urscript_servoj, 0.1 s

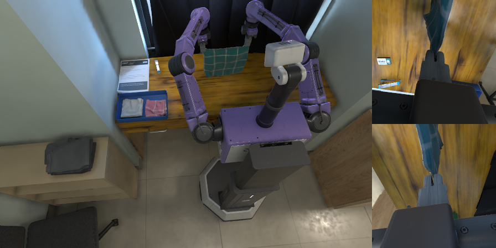R joints 131 -5 31 48 12 -106 -30, 610 -76 301, 0 -3 -100, 100 0 0, 2. L joints 133 17 38 62 -2 -99 -38, 609 180 290, 0 -9 -100, -100 0 0, 2. Torso joints 667. Base. Camera -342 318 1179, 47 0 -88, -8 -100 -4
servoj([2.2857, -0.0816, 0.5461, 0.8318, 0.2063, -1.8502, -0.5275]) # right
rq_move(251) # right
servoj([2.3231, 0.2920, 0.6599, 1.0884, -0.0416, -1.7239, -0.6581]) # left
rq_move(250) # left
set_torso([0.667])
set_base([0.000, 0.000, 0.0000])

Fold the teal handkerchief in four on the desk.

servoj([2.2806, -0.0839, 0.5458, 0.8219, 0.2079, -1.8555, -0.5267]) # right
rq_move(255) # right
servoj([2.3200, 0.2894, 0.6604, 1.0819, -0.0410, -1.7260, -0.6597]) # left
rq_move(255) # left
set_base([0.000, 0.000, 0.0004])
